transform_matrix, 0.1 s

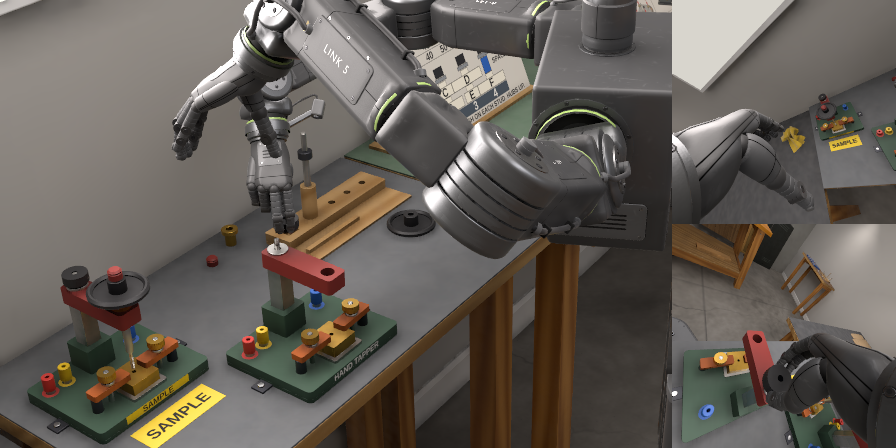R 498 11 204, -1 -1 -100, -31 95 0, 31, tips 13 17 104, 20 62 105, 5 61 105, -8 35 47, -18 35 43. L 441 311 472, 0 0 -100, -100 0 0, 81, tips 13 10 103, 18 -89 104, 3 -90 105, -11 -90 102, -24 -88 86. Base. Camera 3 1350 1010, 26 -83 -50, -96 -26 -7
right matrix: -0.951 -0.309 -0.008 0.498 -0.309 0.951 -0.005 0.011 0.009 -0.003 -1.000 0.204; gripper: 0.031; thumb: 0.013 0.017 0.104; index: 0.020 0.062 0.105; middle: 0.005 0.061 0.105; ring: -0.008 0.035 0.047; little: -0.018 0.035 0.043
left matrix: 0.002 -1.000 0.000 0.441 -1.000 -0.002 -0.002 0.311 0.002 0.000 -1.000 0.472; gripper: 0.081; thumb: 0.013 0.010 0.103; index: 0.018 -0.089 0.104; middle: 0.003 -0.090 0.105; ring: -0.011 -0.090 0.102; little: -0.024 -0.088 0.086
base: 0.000 0.000 0.000

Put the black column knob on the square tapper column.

right matrix: -0.952 -0.307 -0.002 0.512 -0.307 0.952 -0.004 0.025 0.003 -0.003 -1.000 0.203; gripper: 0.017; thumb: 0.014 0.032 0.101; index: 0.020 0.054 0.103; middle: 0.005 0.055 0.103; ring: -0.008 0.035 0.048; little: -0.018 0.034 0.043
left matrix: 0.001 -1.000 0.000 0.441 -1.000 -0.001 -0.003 0.311 0.003 0.000 -1.000 0.472
